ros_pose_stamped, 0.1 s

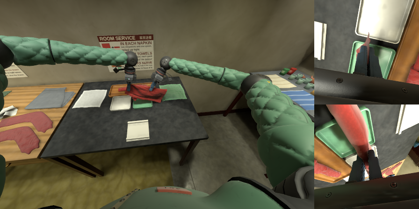R 768 -40 948, -23 55 -81, -96 1 27, 9. L 764 118 963, -13 22 -97, 99 -1 -13, 2. Base. Head -7 46. Camera 146 -10 1432, 68 -8 -72, -12 -99 0
right_pose: {position: {x: 0.7684, y: -0.0405, z: 0.9481}, orientation: {x: -0.641, y: 0.702, z: 0.292, w: 0.106}}
right_gripper: {position: 0.0088}
left_pose: {position: {x: 0.7638, y: 0.1183, z: 0.9635}, orientation: {x: -0.708, y: -0.694, z: -0.032, w: 0.127}}
left_gripper: {position: 0.0022}
base: {forward: 0.0000, left: 0.0000, turn_left: 0.000}
head: {pan: -0.122, tilt: 0.800}

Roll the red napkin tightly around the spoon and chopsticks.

right_pose: {position: {x: 0.7509, y: -0.0600, z: 0.9487}, orientation: {x: -0.641, y: 0.702, z: 0.293, w: 0.105}}
right_gripper: {position: 0.0050}
left_pose: {position: {x: 0.7464, y: 0.0989, z: 0.9642}, orientation: {x: -0.709, y: -0.693, z: -0.030, w: 0.127}}
left_gripper: {position: 0.0032}
base: {forward: 0.0001, left: 0.0002, turn_left: 0.000}
head: {pan: -0.123, tilt: 0.800}
